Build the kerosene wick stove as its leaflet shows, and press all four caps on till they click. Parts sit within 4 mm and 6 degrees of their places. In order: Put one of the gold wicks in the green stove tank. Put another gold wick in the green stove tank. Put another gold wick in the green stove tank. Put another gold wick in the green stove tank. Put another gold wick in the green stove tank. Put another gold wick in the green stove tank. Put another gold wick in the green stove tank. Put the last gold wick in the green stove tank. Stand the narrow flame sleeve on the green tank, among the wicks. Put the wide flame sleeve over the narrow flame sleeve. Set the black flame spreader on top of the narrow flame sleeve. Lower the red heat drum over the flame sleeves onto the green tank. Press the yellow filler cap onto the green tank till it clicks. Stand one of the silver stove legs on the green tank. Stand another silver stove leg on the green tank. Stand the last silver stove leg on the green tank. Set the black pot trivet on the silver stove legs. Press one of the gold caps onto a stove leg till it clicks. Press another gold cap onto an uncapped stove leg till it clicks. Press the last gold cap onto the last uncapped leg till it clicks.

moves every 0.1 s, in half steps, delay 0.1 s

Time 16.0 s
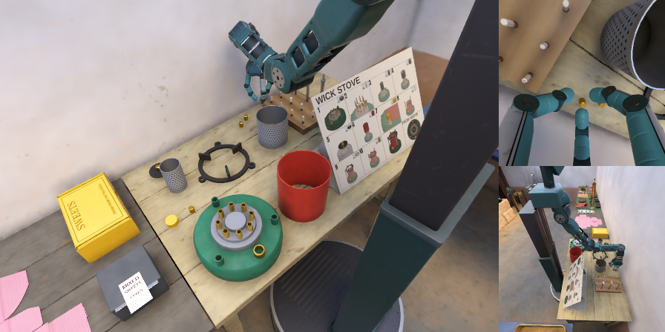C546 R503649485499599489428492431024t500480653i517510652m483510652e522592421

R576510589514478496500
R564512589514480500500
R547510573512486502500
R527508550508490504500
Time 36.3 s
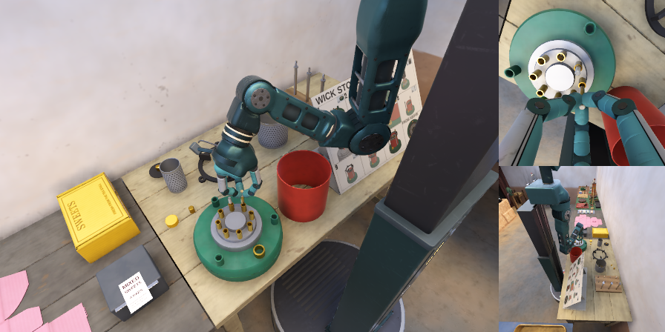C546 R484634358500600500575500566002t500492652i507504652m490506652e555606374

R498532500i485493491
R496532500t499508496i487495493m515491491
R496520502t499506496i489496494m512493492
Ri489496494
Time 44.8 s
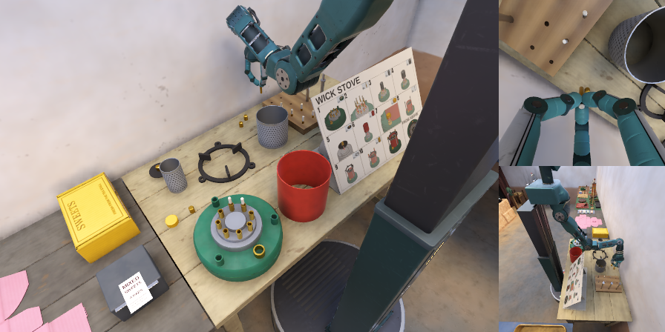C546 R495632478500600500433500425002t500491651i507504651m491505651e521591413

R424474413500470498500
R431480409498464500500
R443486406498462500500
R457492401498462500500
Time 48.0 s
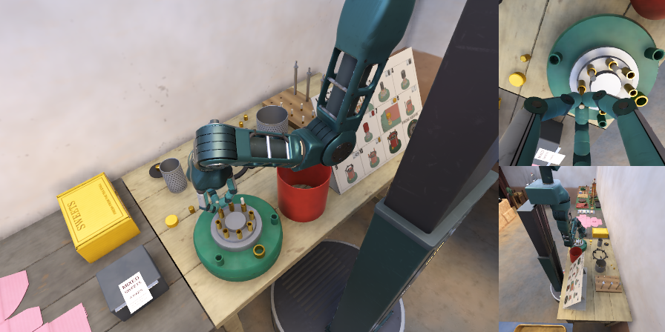C546 R470638354500600500558500418002t500491651i507504652m491505651e535604367

R500520498i486491491m513490491
Ri486491491m513490492
R498504498i486491491m513490492
Ri486491491m513490492
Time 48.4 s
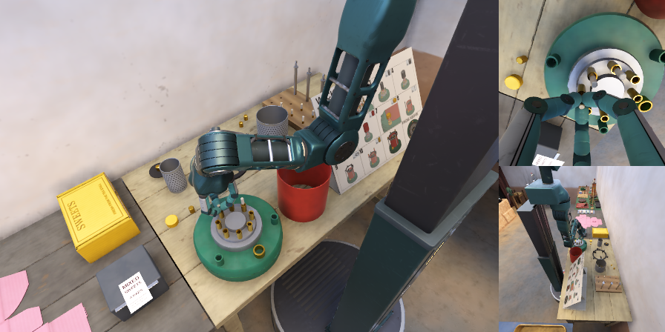C546 R470641354500600500558500418002t500491651i507504652m491505651e536605367

Rt500508496i490493493m510492494
Rt500503499i496497498m503497498
Rt500499500i501500500m499500500
Rt500499500m499501500
Rt500498500i501501500m498501500
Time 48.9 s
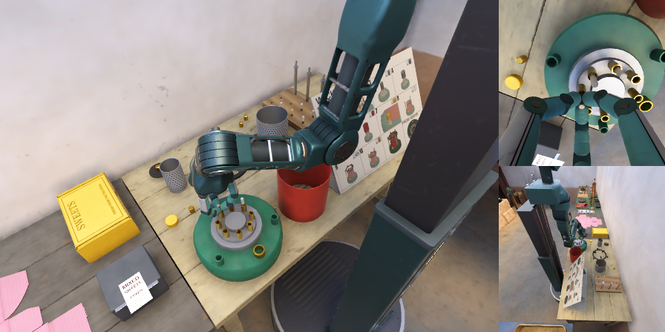C546 R470641354500600500558500418005t500489652i509505652m490506652e536605367

Rt500498500i501501500m498501500
R500498500t500494500i506503500m495503500
R500482500t500492500i508505499m494503500
R500464502t500494501i507504500m495503501
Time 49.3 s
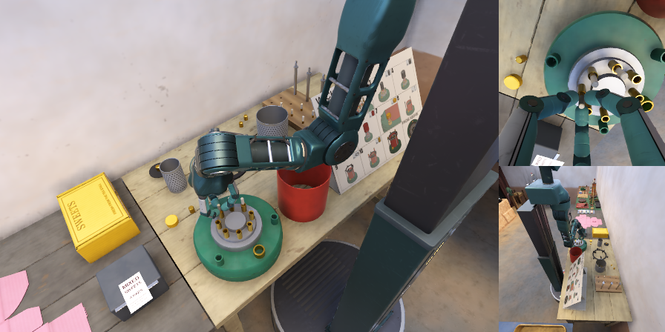C546 R470640353500600500558500418016t500483652i514508652m486508651e535605367

R499456516500504500500
R500462534500512500500i501501501m498501501
R501476566500522500500
R501488594500530500500
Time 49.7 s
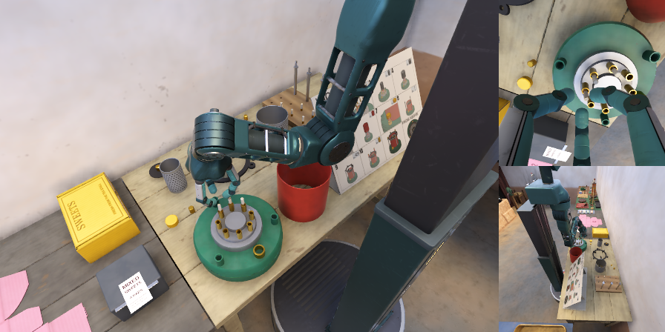C546 R470632361500600500550500414023t500480653i518510652m483510652e534604368

R506500610500534498500
R510508612502538498500
R514512611502540500500
R518512609502540500500
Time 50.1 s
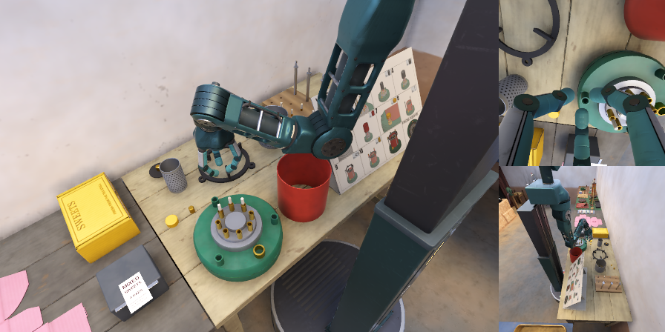C546 R471633382500600499528499404023t500480653i518510653m483510652e534605371

R522510607502542500500
R526510604502544500500
R526510604502544500500
R525508602502544500500
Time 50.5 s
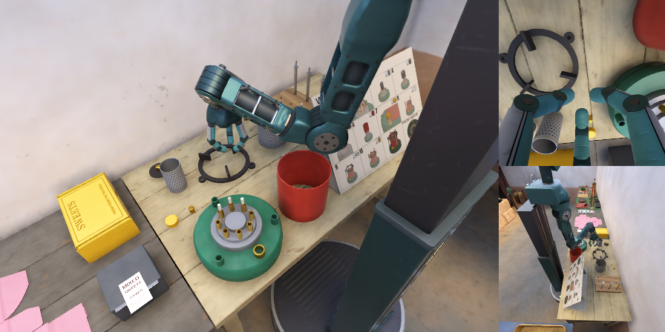C546 R477635408500600499493499400023t500480653i518510653m483510652e534605377

R521504603502546500500
R517502603502546500500
R513502603502548500500
R511500603502546498500
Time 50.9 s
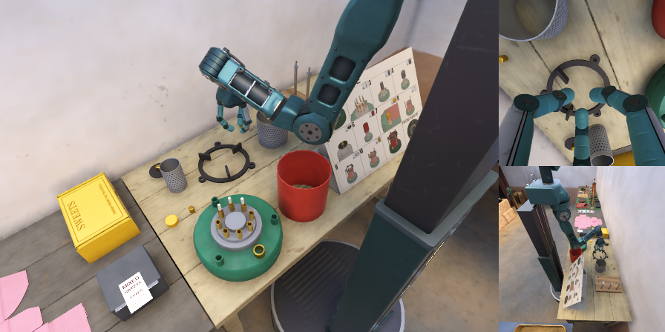C546 R481636427500600499463499407023t500480653i518510653m483510652e530603383

R513500603502546498500
R515500603502548500500
R521502601502548500500
R529504596502548500500
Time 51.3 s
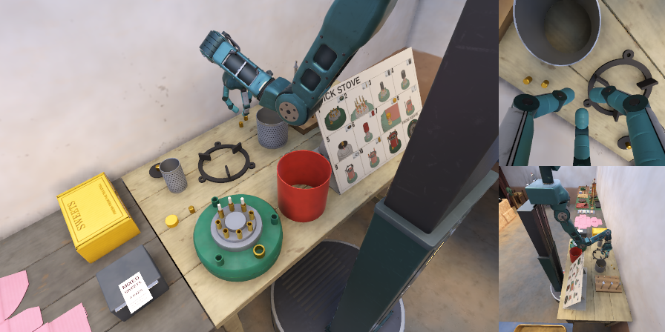C546 R484636450500600499433499426023t500480653i518510653m483510652e522599395

R543508591502548500500
R556512584500546500500
R570516575500546500500
R579518564502544500500
